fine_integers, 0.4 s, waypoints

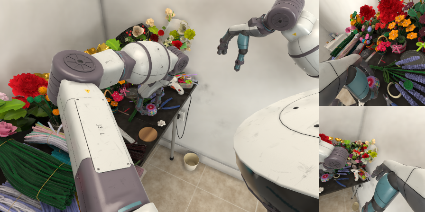R 736 -258 299, 2 17 -99, 100 2 2, 96, tips 21 0 154, 30 116 155, 6 116 154. L 804 43 56, 1 -7 -100, 17 -98 7, 39, tips 22 -30 153, 30 -89 155, 6 -91 154. Camera 89 227 750, 70 -22 -68, -29 -96 1
73640,-25826,29937,-21190,-21616,-2014,9585,2149,-14,15361,2982,11573,15485,578,11648,15444,80447,4265,5610,30550,2641,3,3946,2184,-2998,15265,2973,-8896,15451,559,-9070,15443

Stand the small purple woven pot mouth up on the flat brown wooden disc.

73733,-20410,28714,-19203,-20231,-5327,7526,2151,891,15346,2981,10905,15390,579,10844,15445,80016,4576,10674,27430,1716,210,2279,2258,-3773,15162,2974,-8403,15344,559,-8684,15343
